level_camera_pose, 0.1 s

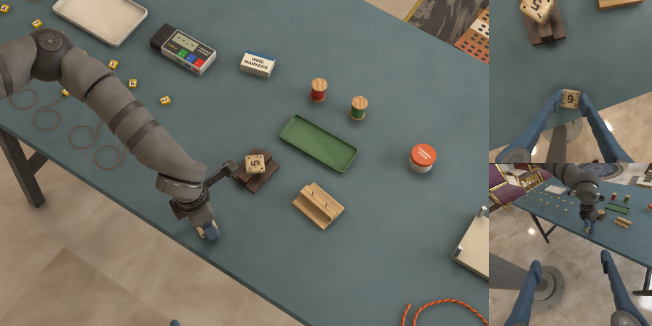R -166 1309 396, -4 67 74, 99 -6 10, 124. L -59 1554 710, 16 98 7, 44 0 -90, 34. Camera 1575, 1 88 48, 100 -1 0
R458827349496567574599494510124 L485888427516598507544500410034

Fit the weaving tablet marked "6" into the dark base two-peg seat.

L488876432526596509536499407029
